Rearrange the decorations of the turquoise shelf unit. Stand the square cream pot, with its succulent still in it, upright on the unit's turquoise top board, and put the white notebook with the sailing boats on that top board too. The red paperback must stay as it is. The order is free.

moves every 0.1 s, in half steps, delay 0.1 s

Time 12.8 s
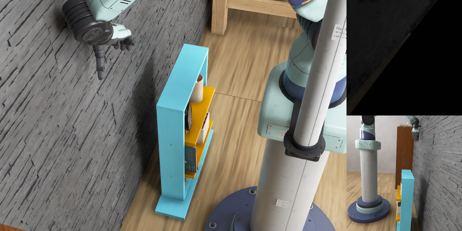C547 R456697482500600500529500596096t515488623i521606624m504606625r487607622l472604602e523583456

hold
Rt500499499i500502499
Rt500492497i500509496m500505498r500503499
Rt498485492i500517490m500512493r500509495l499505497
Rt499480487i500522484m500520486r500516490l499511492
Rt500484488i500517487m500515489r500517488l498518484
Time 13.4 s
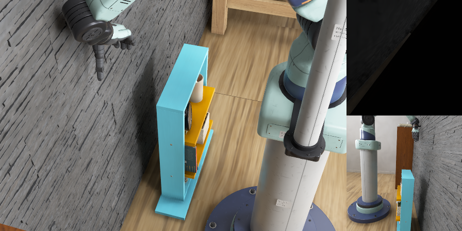C547 R456697482500600500529500596096t514477618i521616620m504614621r487612619l471607601e523583456

Rt499490490i500510490m500510491r500511491l499513487
Rt501496495m500506495r500507494
Rr500506495l499505495
Rt501501501i500498501m500501500r500502499l500502498
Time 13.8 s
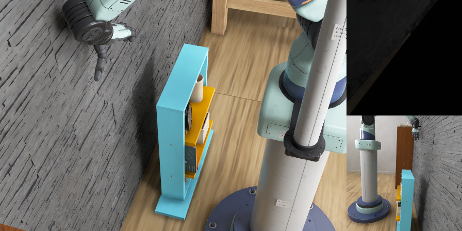C547 R456697482500600500529500596096t514464607i521630608m504629609r487627607l470622587e523583456

R509508506t501508508i500493506m500489509r500495504l502493508
R523522517498502502500t500512509i500488509r500489509
R541538528497502504500t500508506i500494503m500498500r500493505l501495505
R556550537497504506500t500500499i500494504m500497502r500495503l501497502
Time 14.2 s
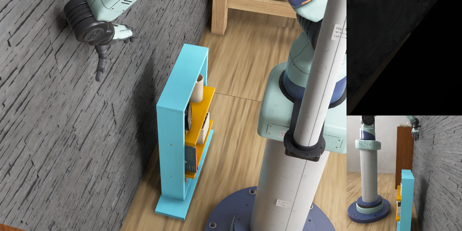C547 R459700483500600499529501596096t515473614i521621614m504620617r487622612l472617592e523583456

R569562544497504507500t500498499r500498501l500499501
R580570550497506507500
R590578554495506507500t500501501
R592580554495506507500t500502501
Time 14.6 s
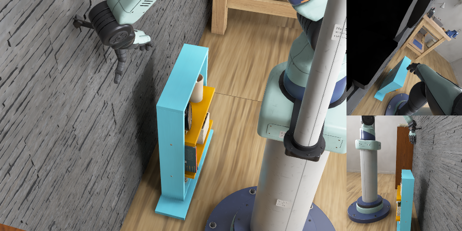C547 R470710491495600497532504595096t515472614i521618617m504619618r487619614l472615594e524582458

R591580556495506507500t500503502
R591578556497506507500t500511505i500493503m500496501
R591578558494506509500t500501501i500501500m501500500
R588580561494504509500i500502500m500501500
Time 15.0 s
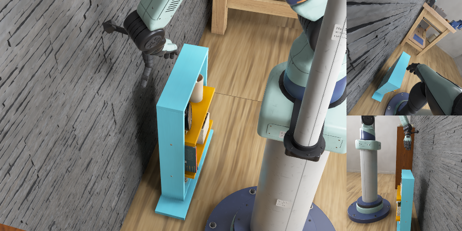C547 R486724500491599494535509593096t515479618i521614618m504617618r487619614l472615594e520585460

R586580563494504509500t500496498i500504498
R586582563495506507500e425580464
R584582563495506507500e414606447
R579584566495506507500e408630448
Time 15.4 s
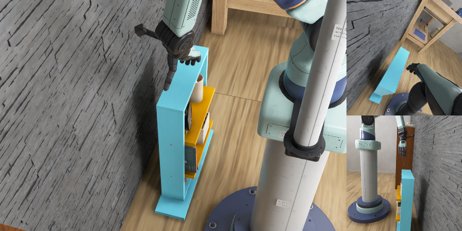C547 R501739511485598490537514592096t515476616i521618617m504619618r487619614l472615594e508597456

R575584567495504507500e409646466
R574586569495504507500e414660490
R571590566496504509500e425668508
R567594566496504509500e436674527
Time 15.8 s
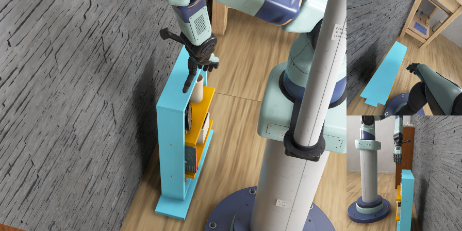C547 R514754522481597487539520590096t515476616i521618617m504619618r487619614l472615594e493624453

R565598563498502510500
R562600561498502510500
R558604558500502512500e482672552
R555608555500502512500e498668555
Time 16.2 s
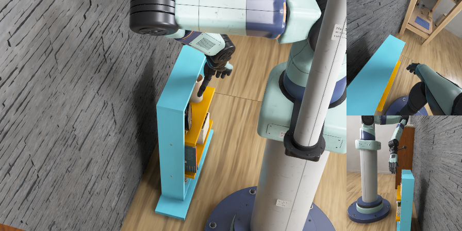C547 R524771533475596486538524589096t515476616i521618617m504619618r487619614l472615594e486653461

R552612550501500514500e510664553
R546616545503500515500e522642569
R541618540505500517500e529622583
R536622537507498518500e538602601
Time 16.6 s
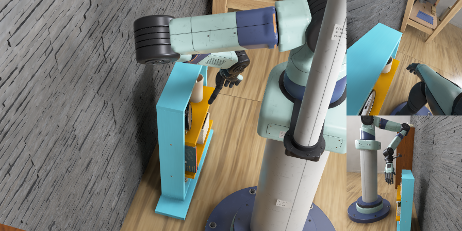C547 R533790542467593486536526589096t515476616i521618617m504619618r487619614l472615594e489679473

R531622532509498518500e545588608
R525622529509498518500e554578614
R518616524511498518500e559570607
R512608523511498518500e565566598
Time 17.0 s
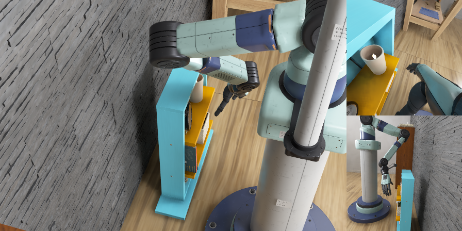C547 R537811548457590489532526591096t515476616i521618617m504619618r487619614l472615594e498694492

R505596519511498516500e565556588
R501584518510498514500e566542590
R497570514508498512500e569524599
R497556514506498509500e572510603
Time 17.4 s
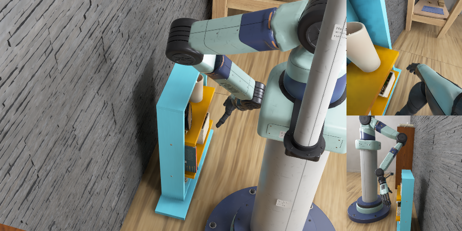C547 R538828551449586494528524593096t515476616i521618617m504619618r487619614l472615594e509702508

R498538510e561502585
R499522508501500504500e543498555
Re521498526
R500504500
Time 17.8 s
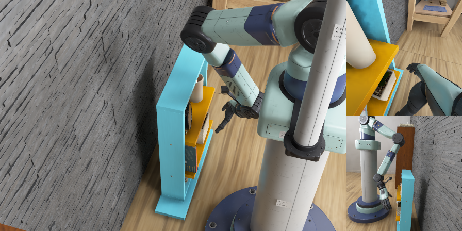C547 R537834553445584496527523594096t515476616i521618617m504619618r487619614l472615594e518702519

hold
hold
R500500500
hold
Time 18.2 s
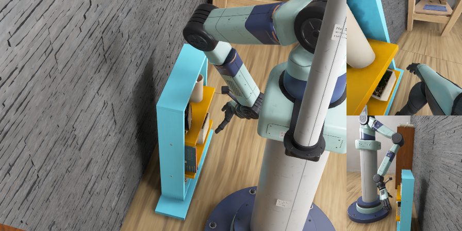C547 R537834553445583495527523594096t515476616i521618617m504619618r487619614l472615594e518702520

hold
R487510504e506500509
R475520505e517500519
R458532508e531500532
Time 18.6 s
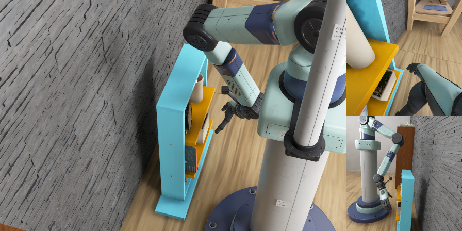C547 R536835553445583495527523594096t515476616i521618617m504619618r487619614l472615594e519702521

R451536511e539500540
R446534514e538500536
R446526516e529500528
R448518515e519498518
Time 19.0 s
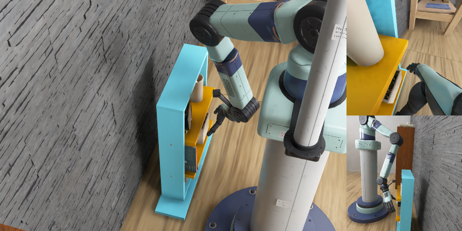C547 R528841555445583496527523594096t515476616i521618617m504619618r487619614l472615594e525703527

R453514513e515498515
R463510511500502500500e516498513
R472508509e514500513
R483504505e509500508
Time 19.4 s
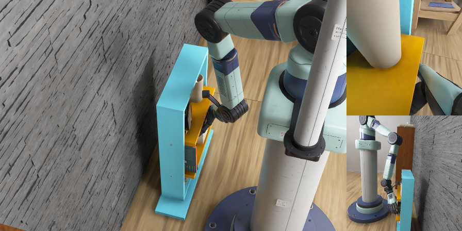C547 R520844557445583496527523593096t515476616i521618617m504619618r487619614l472615594e528702529

Re506500503
hold
Rt500502501i500495503m500494503r500496503l500495504
Rt500505503
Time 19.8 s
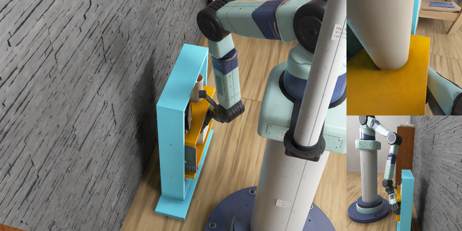C547 R519844558445583496528523593096t515476616i521618617m504618618r487619614l472615594e528702530

Ri500495503m500495503r500495503l500495504
Ri500496503m500496503r500495503l500495503
Ri500496503m500496503r500495503l500496503
Rt500501501i500495503m500495503r500496503l500496503
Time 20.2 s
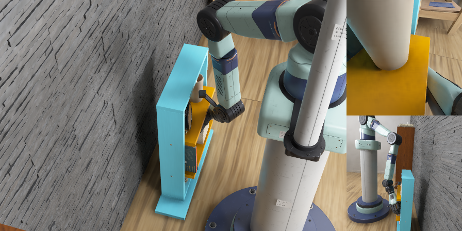C547 R519844558445583496528523593096t515481619i521612621m504612623r487613618l472608600e528702530

Rt500497499i500494503m500495502r500495503l500496503
Rt500497498i500498500m500494501r500495502l500495503
Ri500499500m500495500r500494501
Rm500494500r500495500
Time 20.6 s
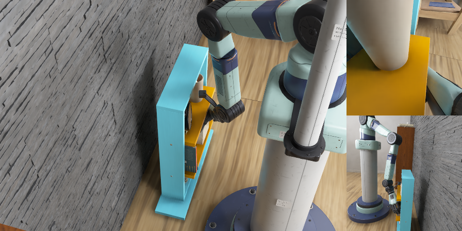C547 R519844558445583496528523593096t515479618i521607623m504605625r488607621l472603603e528702530

Ri500502499m500494500r500495500
Ri500501500m500499501l500498501
Rt500506503i500497501m500498501
Rt500515506i500492503m500496501r500497501
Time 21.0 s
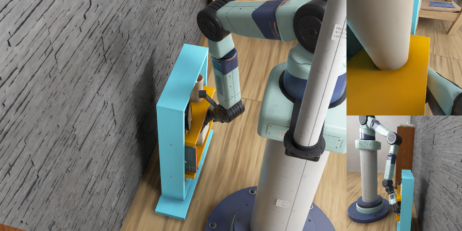C547 R519844558445583496528523593096t515478617i521609622m504602625r488602621l472601604e528702530

Rt500525506i500486503m500492500r500496501
Rt500522504m500492500r500495501
Rt500524504i500488503m500485499r500494501l501496502
Rt498520504i500487504m500483500r500492501
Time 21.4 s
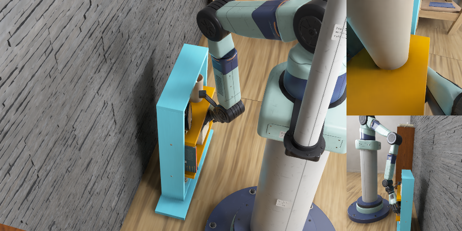C547 R519844558445583496527523593096t517490622i521601624m504603625r487603621l472600605e528702529

hold
Rt497521503
Rt497525504m501487500r501495501
hold
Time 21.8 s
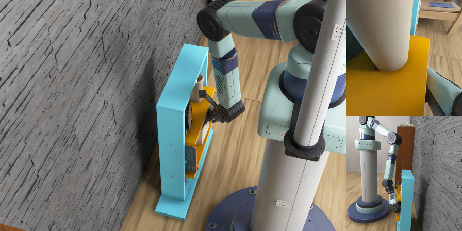C547 R519844558445583496528523593096t516485621i521602625m504600625r487601622l473596607e528702530

hold
R505500497
R511498494
R522498492
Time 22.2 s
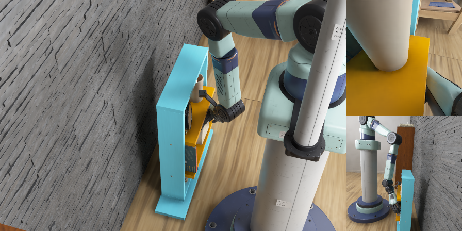C547 R519844558445583496528523593096t517485622i521602625m504600625r488601622l473596607e529702530

R528498491t495525504
R530498491
R530498491
R526498493t494525504i499486503r501495501
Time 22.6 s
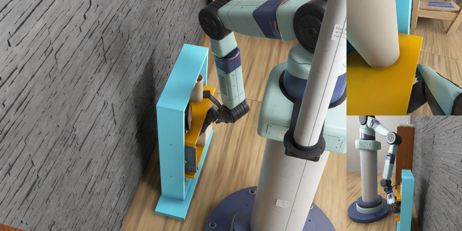C547 R523843556445583496528523593096t517484622i521602625m504601625r488601622l473596607e530702531

R522498494t495518503i499490502m500490500r501496501
R513498496t499506502i500497501m500496500r500499500
Rt501498499i500502499m500501500r500501500l500501500
Rt501496498i500503499m500502500r500502500l500503499
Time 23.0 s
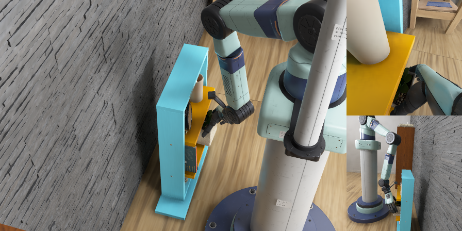C547 R527843555445583496528523593096t517483621i521604625m504602625r488603621l473596607e532702532

Rt500497499i500502499m500505500r500504500l500504498
R500500500t500492495i500513493m500513495r500512495l500514491
Rt498494495i500515491
Rt497498497i501515490
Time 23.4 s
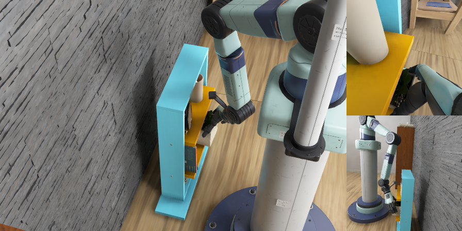C547 R527843555445583496528523593096t518475618i521610623m504611623r488611619l473605601e532702532

Rt500502501i500505496l499505497
Rt501503502i500498501
Ri500495503
Rt498502500
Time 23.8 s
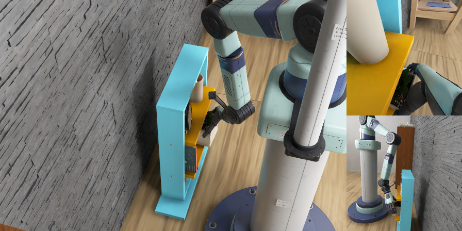C547 R527843555445583496528523593096t517477618i521617617m504616620r488615617l472613596e531702532

Rt498502500
hold
hold
R492500500503502494500
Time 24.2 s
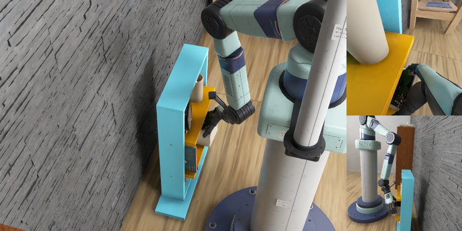C547 R527843555445583496528523593096t515479618i521615618m504616620r488615617l472613596e531702532

R486500501506504491500
R475500501510506488500
R475502501510506488500
R475502501510506490500
